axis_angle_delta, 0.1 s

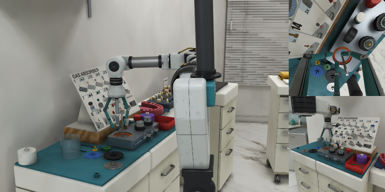R 414 -538 96, 0 1 -100, -98 22 0, 32, tips 0 -23 199, 19 11 199, -20 11 199. Base. Camera -52 1100 665, 19 -95 -24, -98 -20 -1

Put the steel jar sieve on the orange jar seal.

position: 0.0 0.0 1.3; gripper: 3.3; thumb: 0.0 0.0 0.0; index: 0.0 0.1 0.0; middle: 0.0 0.0 0.0
base: 0.0 0.0 0.0
